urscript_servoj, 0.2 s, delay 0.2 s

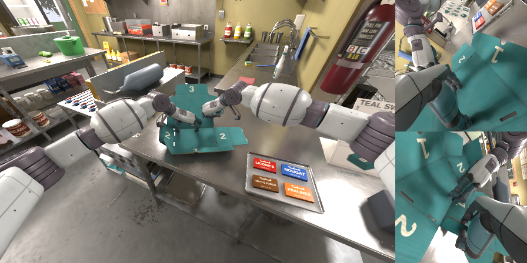R joints 101 38 -85 88 75 -43 -48, 878 -82 66, 57 -13 -81, 7 99 -11, 0, tips 25 44 132, 29 63 135, 9 56 79. L joints 84 36 -64 90 79 -57 -44, 803 59 24, 28 1 -96, -14 99 -3, 81, tips 19 -6 153, 28 -105 154, 6 -109 155. Torso joints 473. Base. Head 0 42. Camera 200 1 552, 74 0 -67, 0 -100 0
servoj([1.7582, 0.6675, -1.4812, 1.5354, 1.3057, -0.7432, -0.8328]) # right
rq_move(255) # right
set_thumb([0.025, 0.044, 0.132]) # right
set_index([0.029, 0.063, 0.135]) # right
set_middle([0.009, 0.056, 0.079]) # right
servoj([1.4636, 0.6369, -1.1128, 1.5690, 1.3738, -0.9926, -0.7632]) # left
rq_move(81) # left
set_thumb([0.019, -0.006, 0.153]) # left
set_index([0.028, -0.105, 0.154]) # left
set_middle([0.006, -0.109, 0.155]) # left
set_torso([0.473])
set_base([0.000, 0.000, 0.0000])
set_head([0.0013, 0.7327])

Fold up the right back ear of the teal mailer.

servoj([1.7056, 0.7457, -1.4707, 1.7060, 0.9939, -0.6582, -0.6469]) # right
set_thumb([0.026, 0.058, 0.125]) # right
set_index([0.031, 0.048, 0.124]) # right
servoj([1.4566, 0.6303, -1.1210, 1.5542, 1.3675, -0.9887, -0.7701]) # left
rq_move(80) # left
set_thumb([0.022, -0.008, 0.154]) # left
set_index([0.029, -0.109, 0.155]) # left
